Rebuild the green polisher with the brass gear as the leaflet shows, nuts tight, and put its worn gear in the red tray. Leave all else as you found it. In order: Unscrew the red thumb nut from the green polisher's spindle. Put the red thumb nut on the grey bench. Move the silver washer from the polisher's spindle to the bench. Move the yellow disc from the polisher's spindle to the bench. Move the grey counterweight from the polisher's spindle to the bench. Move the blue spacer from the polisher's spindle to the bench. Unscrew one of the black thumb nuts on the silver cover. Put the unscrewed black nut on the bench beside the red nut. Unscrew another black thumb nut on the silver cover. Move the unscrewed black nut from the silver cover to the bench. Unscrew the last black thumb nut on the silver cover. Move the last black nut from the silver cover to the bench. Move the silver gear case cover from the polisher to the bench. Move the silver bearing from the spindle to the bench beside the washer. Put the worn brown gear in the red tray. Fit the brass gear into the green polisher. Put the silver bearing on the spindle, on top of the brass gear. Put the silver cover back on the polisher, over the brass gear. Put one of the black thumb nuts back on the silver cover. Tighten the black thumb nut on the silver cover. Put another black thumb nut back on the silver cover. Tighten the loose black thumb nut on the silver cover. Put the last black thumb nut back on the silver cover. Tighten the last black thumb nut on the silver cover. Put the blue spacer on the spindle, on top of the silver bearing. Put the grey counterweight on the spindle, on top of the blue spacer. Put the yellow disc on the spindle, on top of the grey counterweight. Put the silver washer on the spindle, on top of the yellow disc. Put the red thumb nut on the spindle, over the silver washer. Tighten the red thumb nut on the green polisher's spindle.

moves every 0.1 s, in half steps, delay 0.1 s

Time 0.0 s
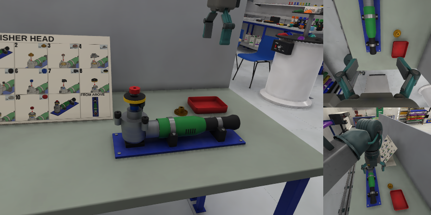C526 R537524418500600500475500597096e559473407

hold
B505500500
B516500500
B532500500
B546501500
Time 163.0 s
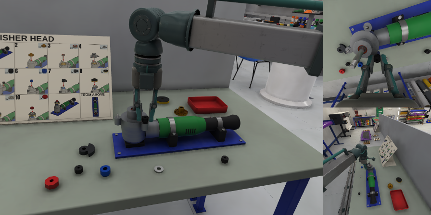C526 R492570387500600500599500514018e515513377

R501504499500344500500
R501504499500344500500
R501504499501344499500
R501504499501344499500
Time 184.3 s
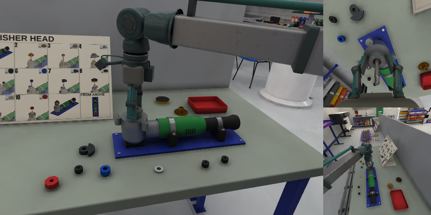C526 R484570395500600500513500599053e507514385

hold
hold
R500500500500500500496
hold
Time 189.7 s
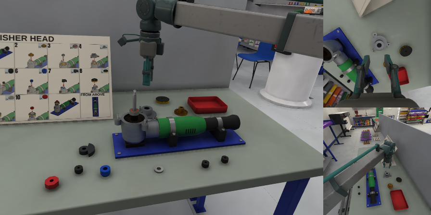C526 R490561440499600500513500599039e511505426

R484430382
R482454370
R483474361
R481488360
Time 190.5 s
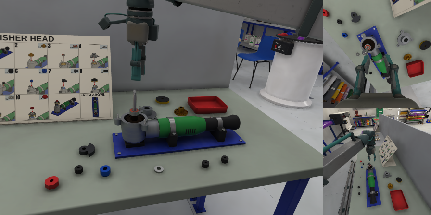C526 R485547402500600501513499599039e507493391

R496578476
R499584493
R500582497
R500574500
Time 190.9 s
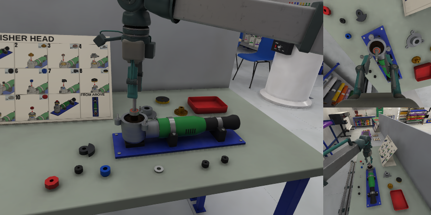C526 R484557395500600501513500599039e507502385

R500560500
R500546500
R500526500
R500514500
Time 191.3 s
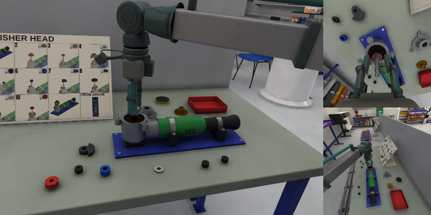C526 R484568395500600500513500599039e507512385

hold
hold
hold
R500500500500500500484
hold
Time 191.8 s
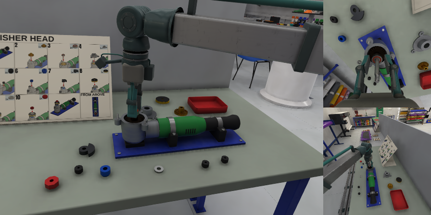C526 R484569395500600500513500599039e507513385

hold
hold
hold
hold
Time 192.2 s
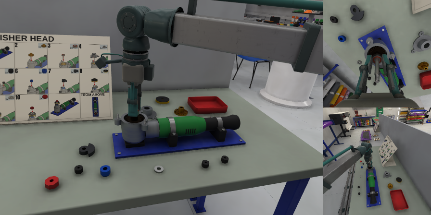C526 R484569395500600500513500599025e507513385

R500496500
R500480500500500500497
R500462500
R500442500
R500432500
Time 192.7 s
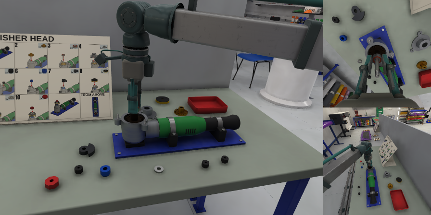C526 R484565395500600500513500599025e507509385

R500426500
R500426500
R501426496
R502430487
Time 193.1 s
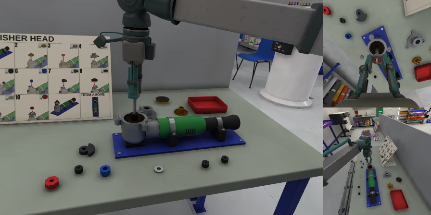C526 R484555395499600500513500599025e507501385

R506448458
R508470425
R515498394
R516524381
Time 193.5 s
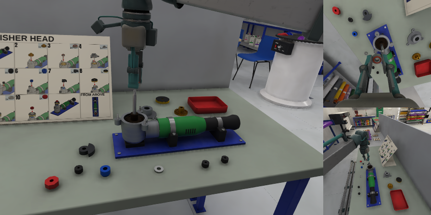C526 R485547388500600500513500599025e508493380

R516554384
R515580397
R511604420
R507618444
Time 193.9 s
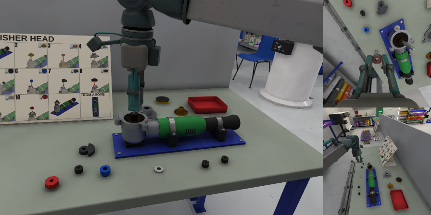C526 R487557369500600501513499599025e511503361

R503630466
R502634484
R500632494
R500624497
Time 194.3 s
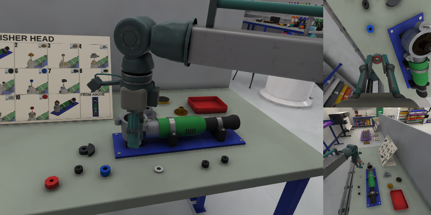C526 R488576364500600501513500599025e512516357

R501604499
R501582499
R500558500
R500542500
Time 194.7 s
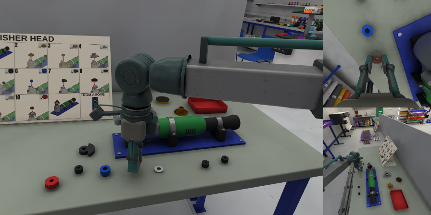C526 R488592364500600500513500599025e512532357

R500524500
R500514500
hold
hold
R500504500499500499513
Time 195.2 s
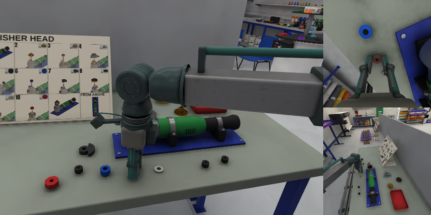C526 R488596364499600500513500599025e512537357

hold
hold
hold
hold
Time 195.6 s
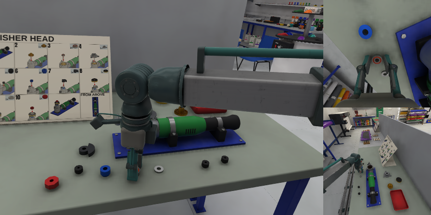C526 R488596364500600500513500599039e512537357

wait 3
R500476500
R500448500500500500490
R500408500500500500493
R500380500
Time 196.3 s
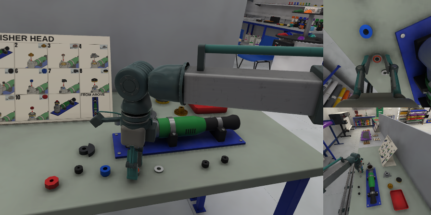C526 R488594364500600500513500599038e512534357

R501362501
R500356506
R498356518
R495360535
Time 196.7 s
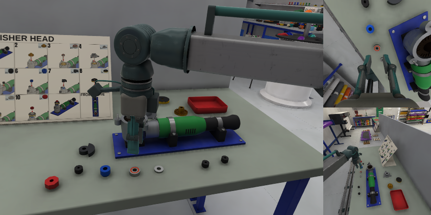C526 R488574364500600500513500599031e512517357

R492376564500500500500
R489394589
R485422614
R482450626
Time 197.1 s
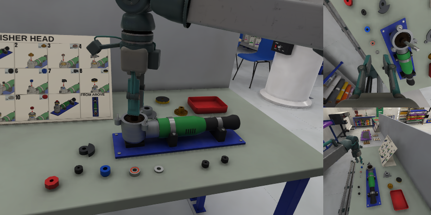C526 R487553372500600500513500599031e511499365

R484486619
R488518597
R492552561
R495572532
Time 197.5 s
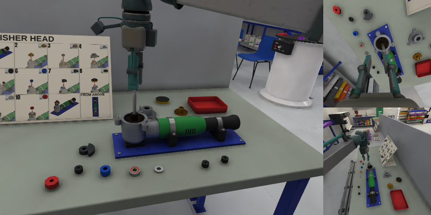C526 R484548391500600500513500599031e507494381

R497586511
R500590503
R501586501
R500576500
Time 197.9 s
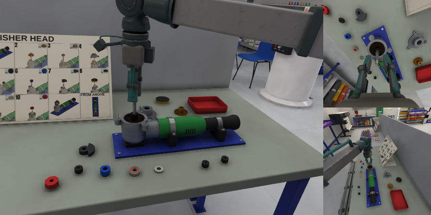C526 R484560395500600500513500599031e506505385

R500560500
R500546500
R500528500
hold
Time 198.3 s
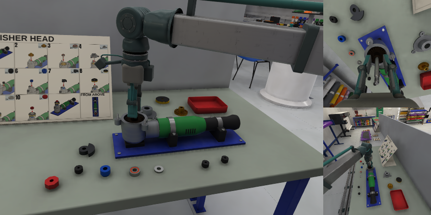C526 R484571395500600500513500599031e507514385

R500504500
hold
hold
R500500500500500500486
hold
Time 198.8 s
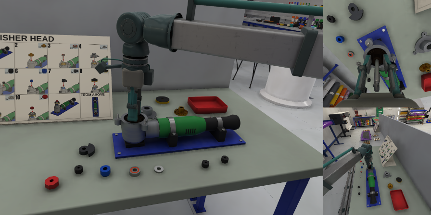C526 R484573395500600500513500599031e507516385

hold
hold
hold
hold
R500490500500500500496
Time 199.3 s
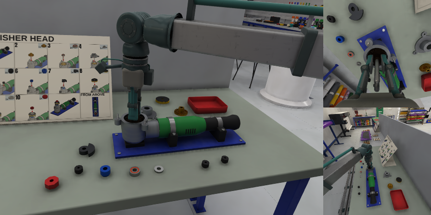C526 R484573395500600500513500599020e507516385

R500470500
R500450500
R500432500
R501426499
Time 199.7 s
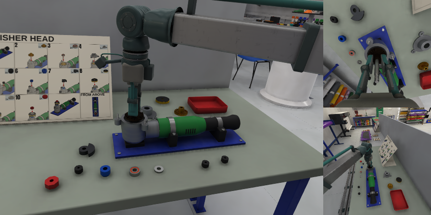C526 R484568395500600500513500599020e507513385

R500422500
R500422500
R500422500
R503422503
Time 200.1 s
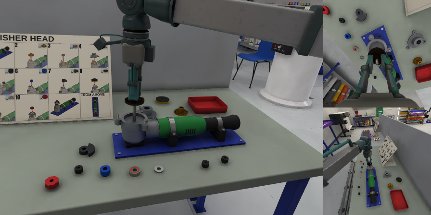C526 R484556395500600500513500599020e507503385

R507424507500502500500
R524438524500508500500
R549456550500514500500
R571478576500522500500
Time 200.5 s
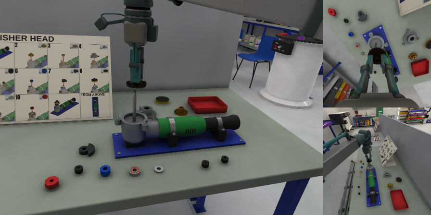C526 R486545397500600500515500599020e508492386

R587490593500526500500
R593496599500530500500
R596498602500530500500
R597498604500530500500
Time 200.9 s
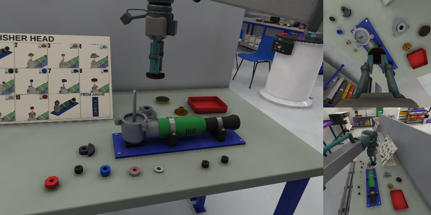C526 R499543411500600500529500596020e519490397

R599500605500530500500
R599500605501530499500
R599500605501530499500
R597498604501532499500
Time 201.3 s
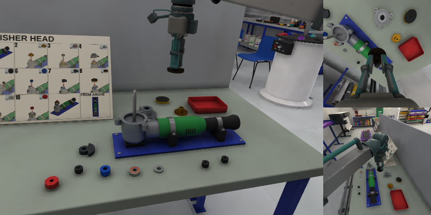C526 R514543428500600500545500590020e533490412

R597498604500532500500
R597502604500530500500
R597508604500530500500
R596522602500530500500
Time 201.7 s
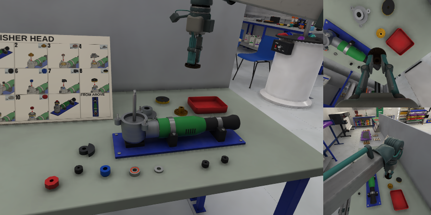C526 R532543446500600500561500579020e550490430

R592538598500528500500
R585560588500526500500
R571584576501522499500
R557606559501518499500
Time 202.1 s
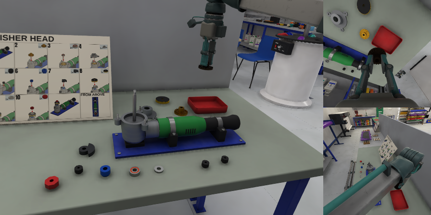C526 R544550460499600500571501571020e560494440

R540622542501512499500
R525628526500508500500
R513624513
R504606504
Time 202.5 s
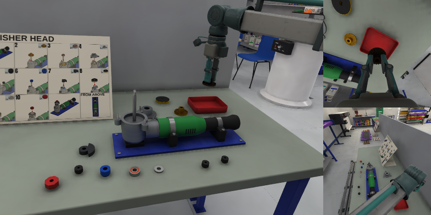C526 R551569466500600500576500565020e567510447

R501582501
R501554501
hold
hold
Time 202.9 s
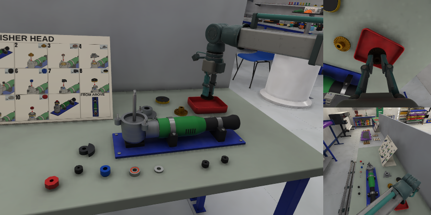C526 R551582467500600500576500565020e567524448

hold
hold
R499516499
R499532499
R500544500
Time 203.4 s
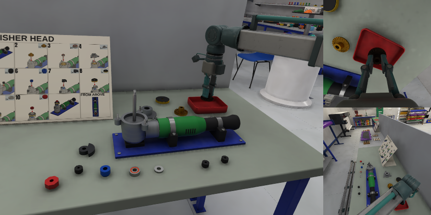C526 R551583467500600500576500565020e567525448

R500544500
R500538500
R500530500
R500520500
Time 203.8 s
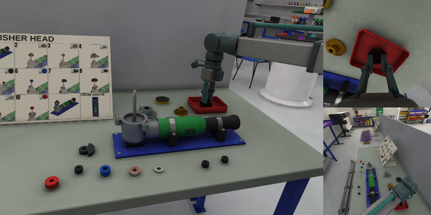C526 R551590467500600500576500565020e567531448

hold
hold
R500502500500500500512
hold
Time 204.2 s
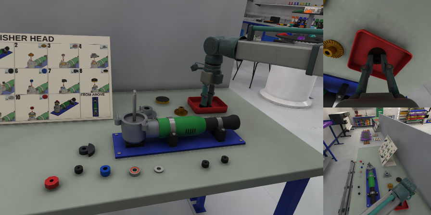C526 R551592467500600500576500565020e567533448

hold
R500502500
hold
hold
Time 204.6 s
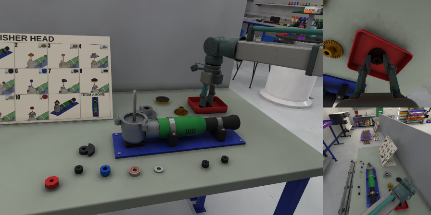C526 R551593467500600500576500565032e567534448

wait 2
R500480500
R499456499
R486426491
R469412482
R440424466
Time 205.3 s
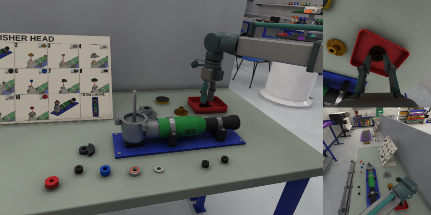C526 R550587467500600500576500565032e567529448

R413450453
R395478443
R389496440
R402520447
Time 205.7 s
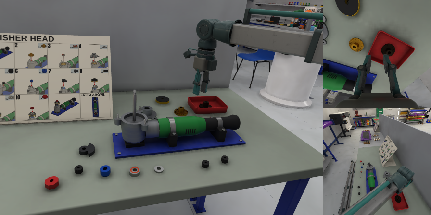C526 R539577460500600500576500565032e556520443

R422540456
R450550474
R472546485
R489530494
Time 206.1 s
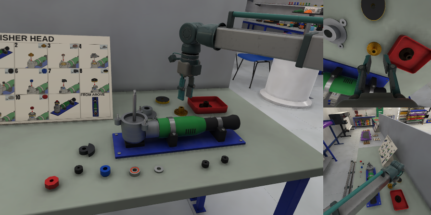C526 R525583453500600500576500565032e543526436

hold
hold
hold
hold
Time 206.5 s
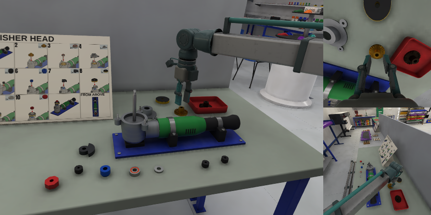C526 R524586452500600500576500565032e543528436

hold
hold
R500500500
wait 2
R500518500
R500532500
R499544499
R499542499
R500530500
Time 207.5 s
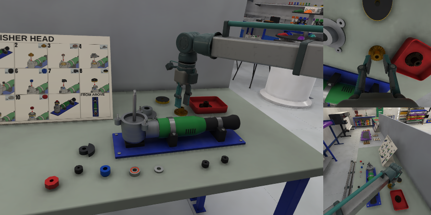C526 R524589452500600500576500565032e543531436

R500516500
hold
hold
hold
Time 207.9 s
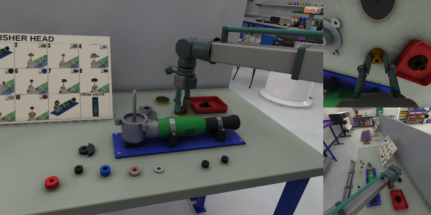C526 R524593452500600500576500565032e542534436

R500500500500500500486
hold
hold
hold
hold
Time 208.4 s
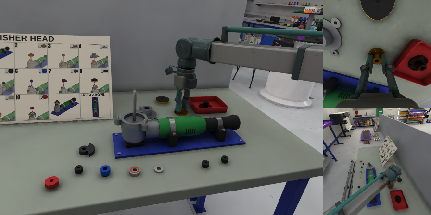C526 R524593452500600500576500565021e542534436

hold
R500488500500500500495
R500464500
R500430500
R501394499
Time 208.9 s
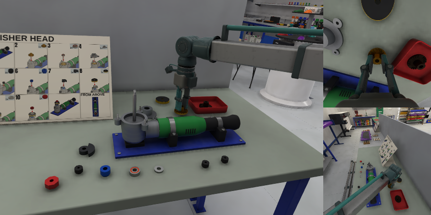C526 R524591452500600500576500565021e542533436

R500372497
R499358496
R493356490
R485358479
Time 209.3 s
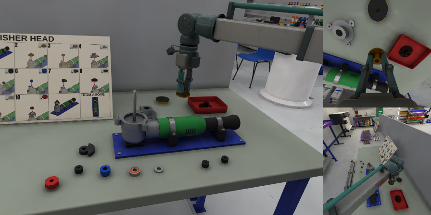C526 R523568452500600500576500565021e542512435

R472366460
R459380440
R445402420
R432426404
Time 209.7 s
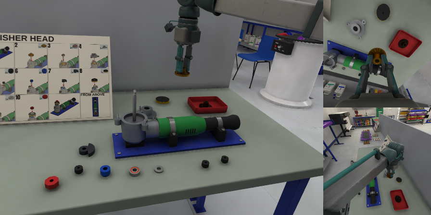C526 R519550445500600500576500565021e539498431

R424452390
R419472384
R419486381
R417494380
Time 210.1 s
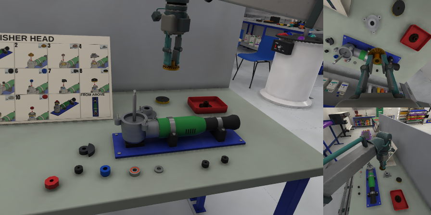C526 R505542426500600500576500565021e526489412

R417498380
R416500378
R419502384
R424506393
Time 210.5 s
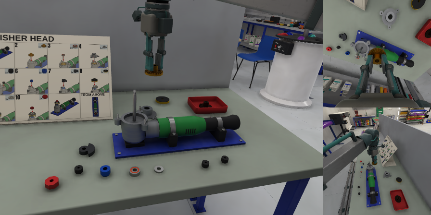C526 R494542409500600500576500565021e517488400

R438514413
R459524440
R478530469
R492530489
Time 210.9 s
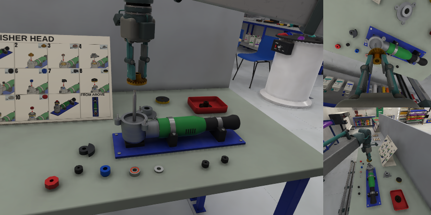C526 R484544396500600500576500565021e507490386

R497522497
hold
hold
hold
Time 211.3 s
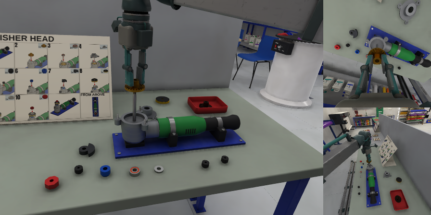C526 R484548395500600500576500565021e507494385

R501500499
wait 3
R499508501
R499520501
R499530501
R500538500
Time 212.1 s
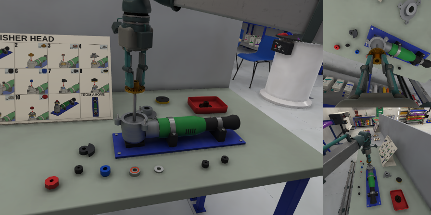C526 R484549395500600500576500565021e507495385

R500546500
R500558500
R500572500
R500580500
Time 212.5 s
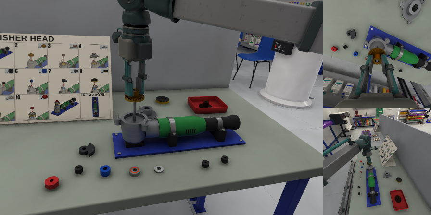C526 R484556395500600500576500565021e507501385

R500574500
R500564500
R500548500
R500536500
